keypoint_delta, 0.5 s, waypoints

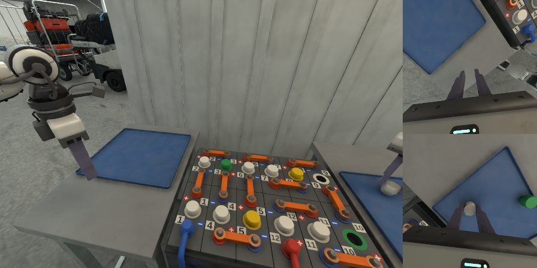R 611 423 346, 0 100 0, 56 0 -83, 37. L -296 312 306, 0 100 0, 73 0 -68, 30. Base. Camera 463, 0 54 84, 100 0 0

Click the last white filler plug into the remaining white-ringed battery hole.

R446444513520500470479500530 L500500500500500500500500500 B500500500
